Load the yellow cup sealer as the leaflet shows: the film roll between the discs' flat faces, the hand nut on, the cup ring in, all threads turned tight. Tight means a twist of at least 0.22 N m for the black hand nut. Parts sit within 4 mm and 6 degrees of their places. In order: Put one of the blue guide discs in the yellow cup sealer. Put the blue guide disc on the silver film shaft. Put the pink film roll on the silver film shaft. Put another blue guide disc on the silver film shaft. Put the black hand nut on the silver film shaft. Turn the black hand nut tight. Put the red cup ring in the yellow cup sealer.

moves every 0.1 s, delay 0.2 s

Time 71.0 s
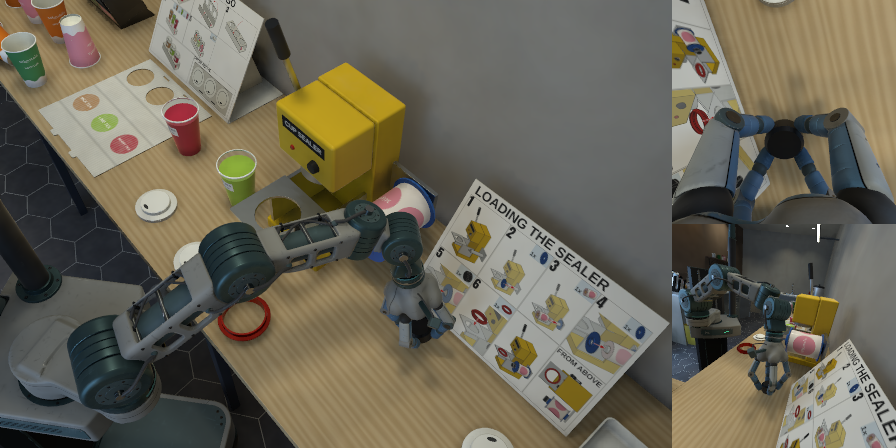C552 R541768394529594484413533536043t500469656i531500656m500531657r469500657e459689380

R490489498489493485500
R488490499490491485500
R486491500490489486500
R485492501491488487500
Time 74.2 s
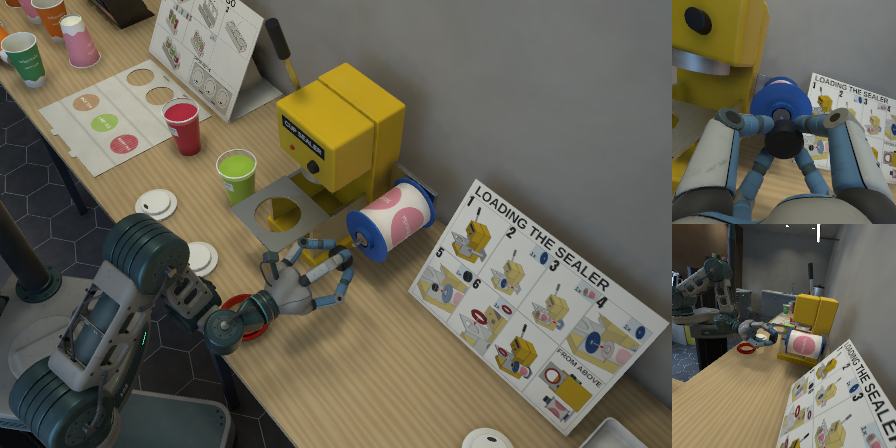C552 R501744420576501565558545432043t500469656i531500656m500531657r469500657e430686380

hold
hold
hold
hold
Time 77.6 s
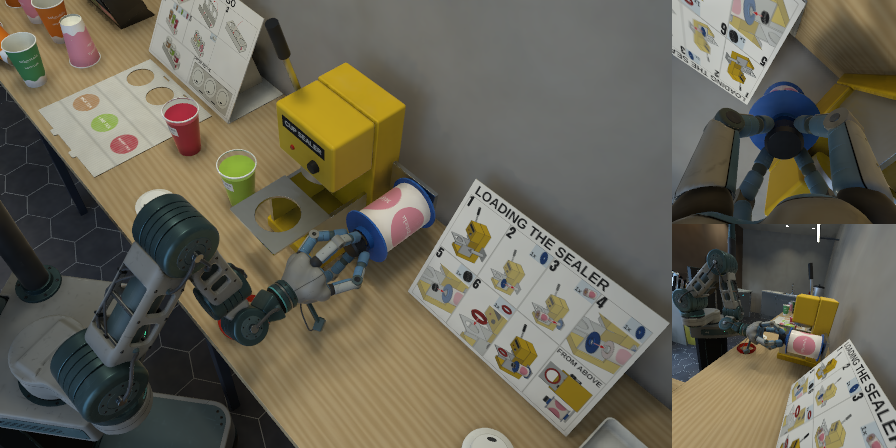C552 R508744426575499566437467571043t500469656i531500656m500531656r469500657e441678381

R501501500541500536500i480499491m499478490r520499491
R501501500541500536500i480499491m499478490r520499491e501500500
R501501501542500536500i480499492m499478491r520499492e500500499
R501501501539500534500i480499492m499478491r520499492
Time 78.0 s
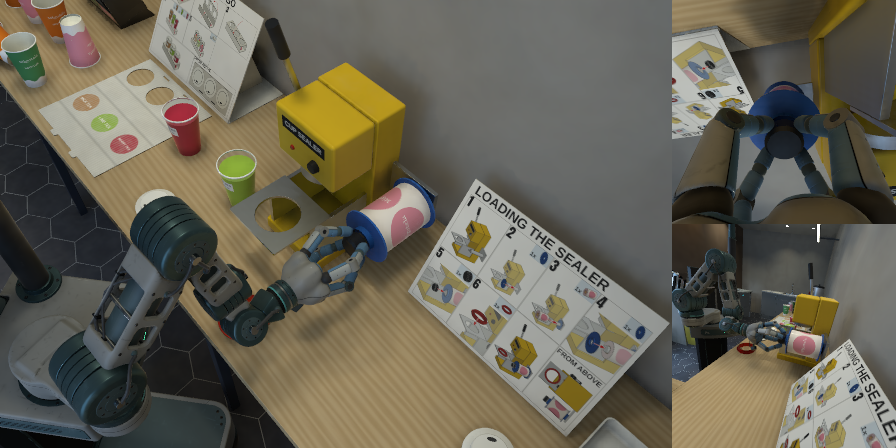C552 R507744426576499566471410532043t500469656i531500656m500531657r469500657e441677381

R501501500525500522500i480499492m499478491r520499492
Ri480499491m499478490r520499491
R501501500502500502500i480499491m499478490r520499491
Ri480499491m499478490r520499491
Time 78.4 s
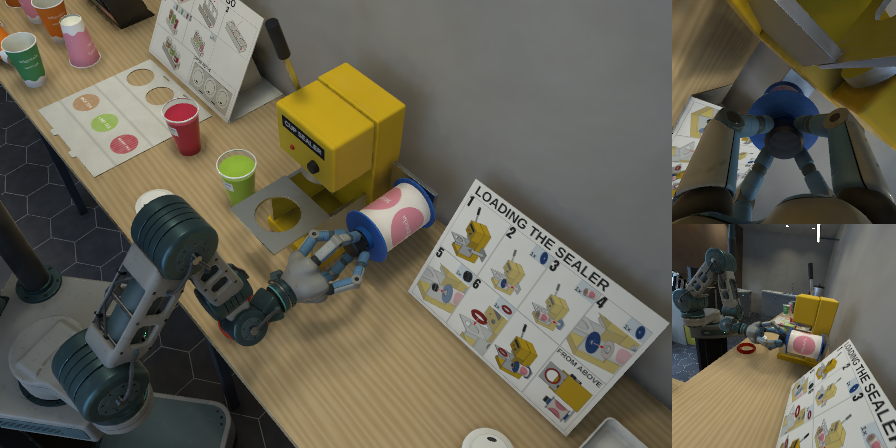C552 R507744426576499565509401488043t500469656i531500656m500531657r469500657e441677381

Ri480499492m499478491r520499492
Rt500509497i485499494m499483493r515499494
R501500500499500500500t500503499i495500498m500494498r505500498
R501500500497500499500t500499500i501500500m500501500r499500500
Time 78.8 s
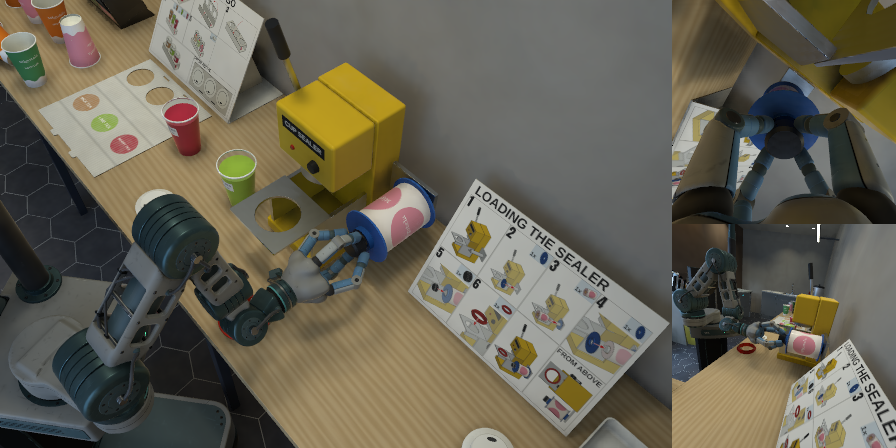C552 R507744426576499566510401488043t500469656i531500656m500532657r469500657e441677381

R501500500495500496500t500497500i503500500m500503500r497500500e498502499
R501500500490500492500t500495500i505500500m500505500r495500500e494506497
R501500499478500481500t500493500i507500500m500507500r493500500
R500500500466500471500t500494501i507500501
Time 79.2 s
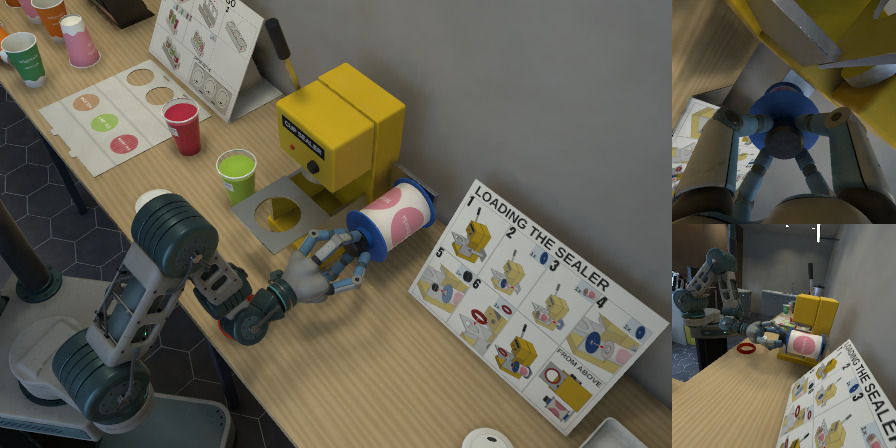C552 R508744426575500566504400496050t500466656i535500657m500535657r466500657e440677381

R500500500460500466500i504500501r496500501
R500500500459500465500i501500501
R500499499460500464500
R500499500460500464500m500500501
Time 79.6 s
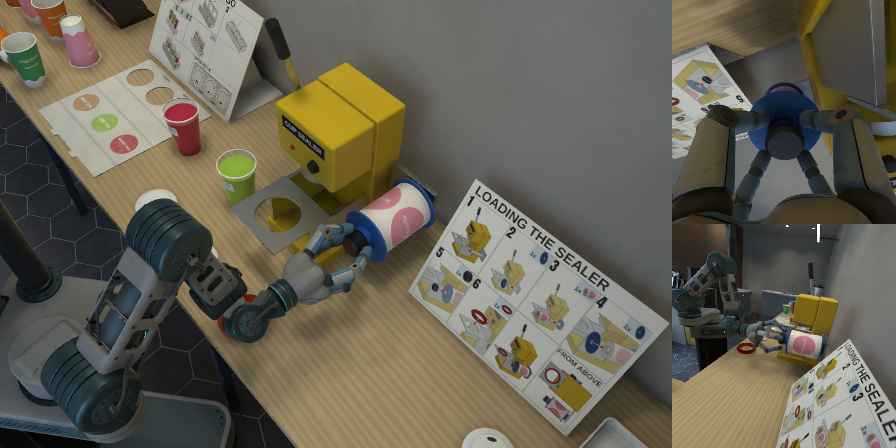C552 R508744426575501566460421547062t500460657i541500658m500540657r460500657e438681382

R500500500460500465500
R500500500460500465500e500509505
R500500500460500464500e498504500
R501500500460500464500e499500498
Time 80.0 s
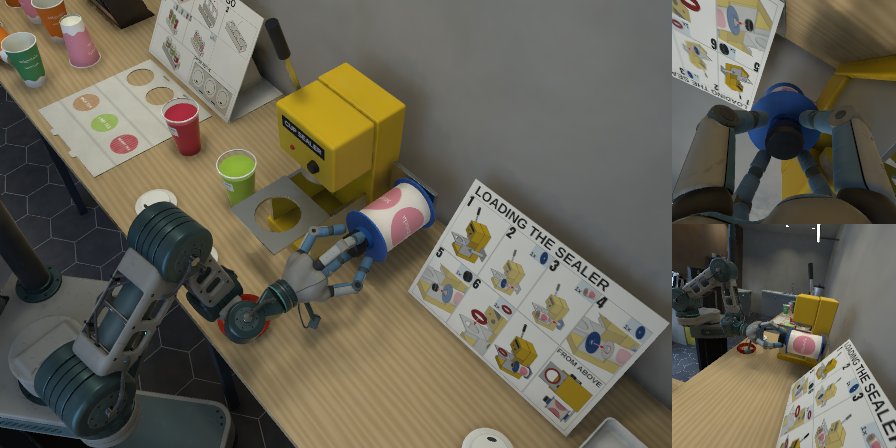C552 R508744426575501566434489575062t500460657i540500658m500541658r460500658e437685385

R501499500459500464500e500499500
R500500500459500465500e499499501
R500500500459500465500e499500502
R500500500460500465500e499500500
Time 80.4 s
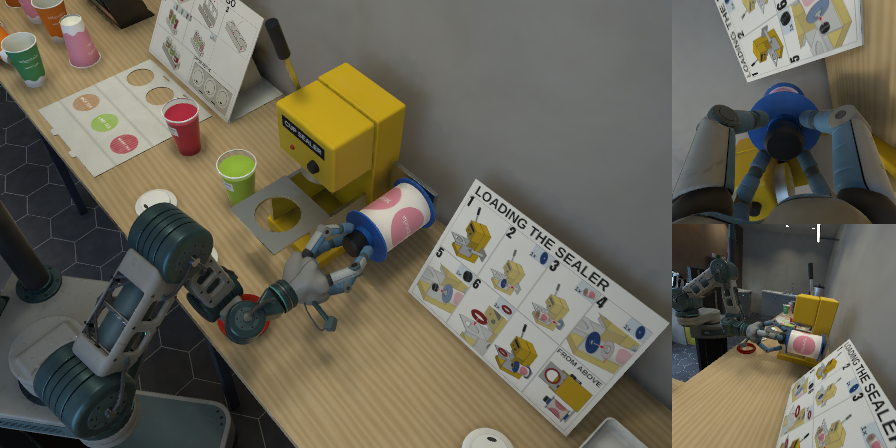C552 R508744426575500566449564558062t500460657i540500658m500541658r460500658e437685385

R500500500460500464500e499501498
R500500500459500464500e499501499
R499500500459500465500e502500500
R500501500459500465500e501500500
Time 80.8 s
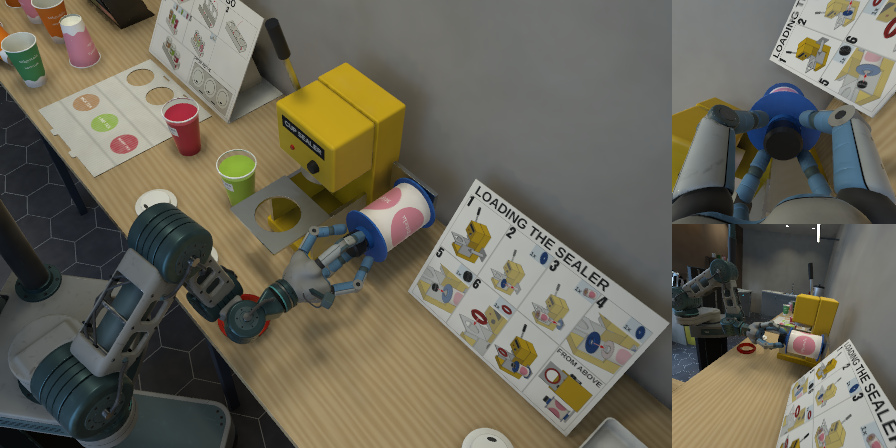C552 R508744426575500566495600506062t500460657i540500658m500541658r460500658e437685385

R500499500459500464500e500500499
R500499499459500464500
R500500500459500465500e501505504
R500501501462500467500
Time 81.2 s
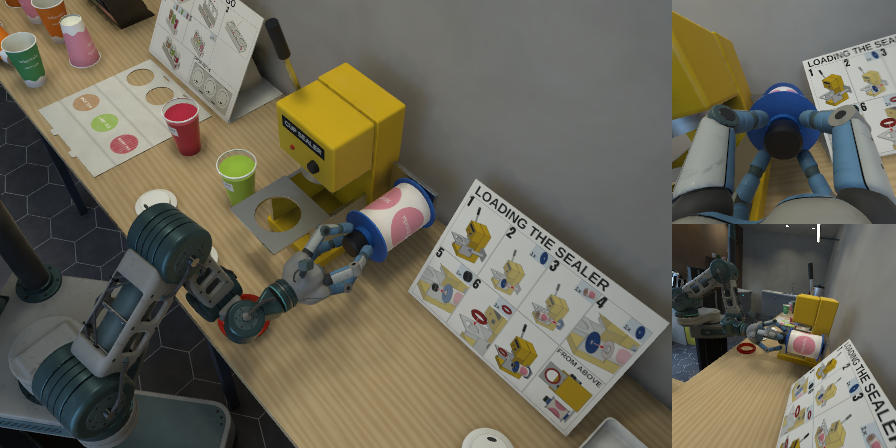C552 R508744426575500566543575450062t500460657i540500658m500541658r460500658e437686385

R500500500476500479500e502503501
hold
hold
hold
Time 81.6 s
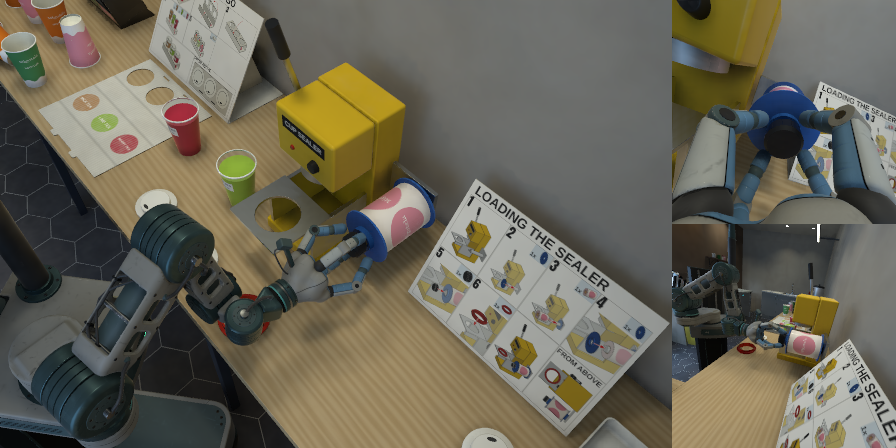C552 R508744426575500566561536429062t500460657i540500658m500541658r460500658e437687386

R500499499502500501500t500506500i493500500m500493500r507500500
R500500499505500505500t500512500i487500500m500487500r513500500
R500500500519500517500t500509500i491500500m500491500r509500500
R500500501533500529500t500503499i494500498m500493498r506500498
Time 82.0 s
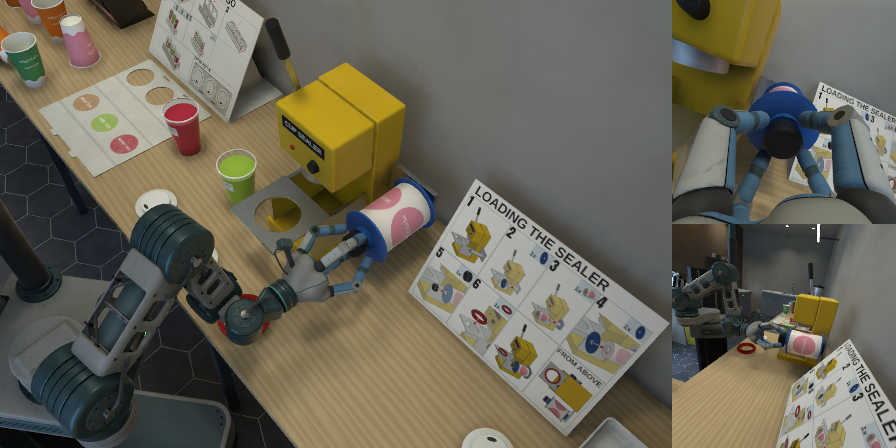C552 R508744426575500566560540431051t500465658i535500658m500535658r465500658e437687386

R500500500540500535500t500507496i488500494m500489494r512500494
R500500500542500536500t500512494i480500491m500481491r520500491
R500500499542500537500
R499500499541500537500i481500492
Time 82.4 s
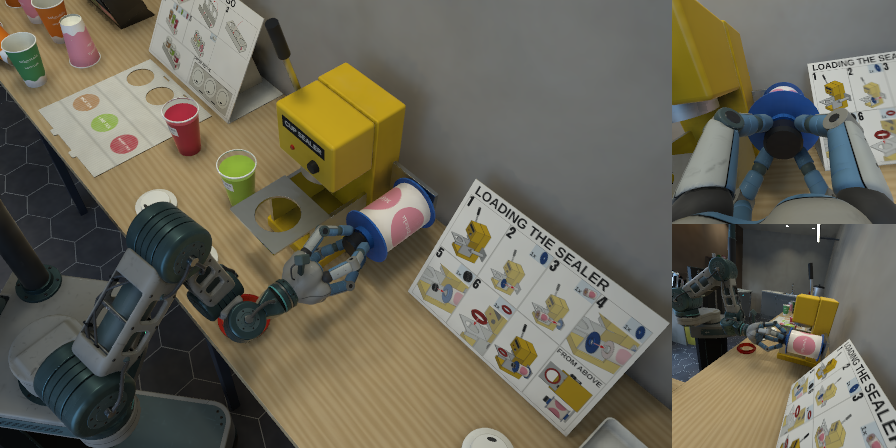C552 R508744427575500566529590468044t500468657i531500657m500531657r469500657e437682383

R499500499541500536500
R499499499541500536500
R499499499541500536500
R500500499541500536500e502498501
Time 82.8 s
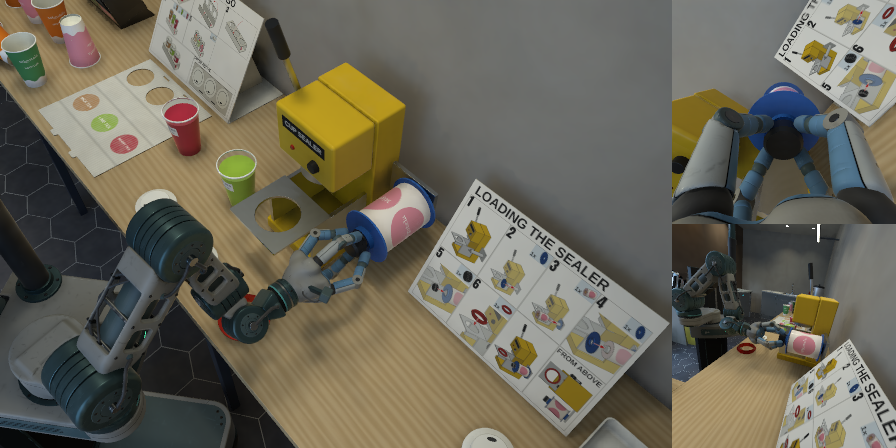C552 R508744427575500566476593527044t500468656i531500657m500531657r469500657e440678381

R500500498542500536500
R500500498541500536500e499500500
R500500498541501536500
R500500498541501536500e498499498
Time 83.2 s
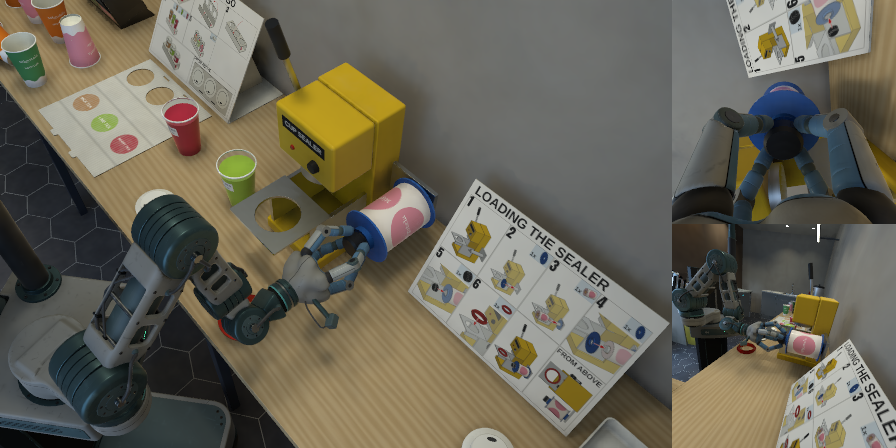C552 R508744427575500566439538569044t500468656i531500657m500531657r469500657e441677382

R500500498541500537500e499501502
R500500498541500537500
R500500498542501536500e500499498
R500500498542501536500e498501497
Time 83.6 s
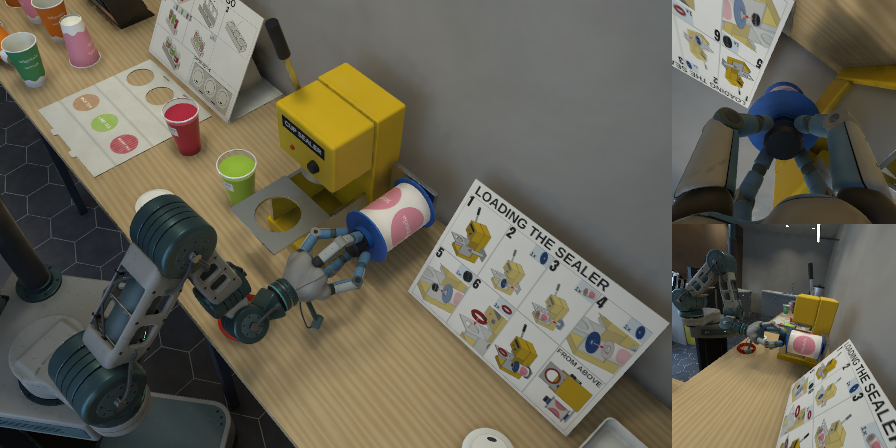C552 R508744427575500566440459569044t500468656i531500657m500531657r469500657e441677382

R500500498541500536500e499501500
R500501498541500536500e501499500
R500501498541500536500e500501500
R500501498538500534500
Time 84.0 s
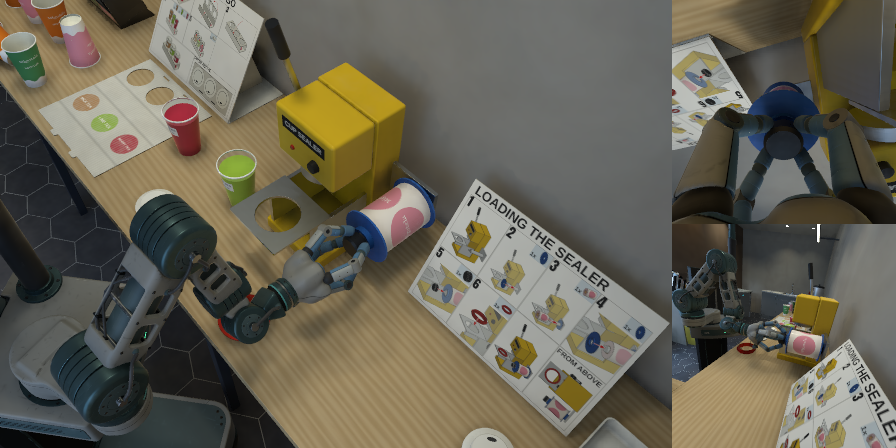C552 R508744427575500566478406525044t500468656i531500657m500531657r469500657e440677381

R500501498524500522500e500501501
R500501498509500508500
R499501498
hold
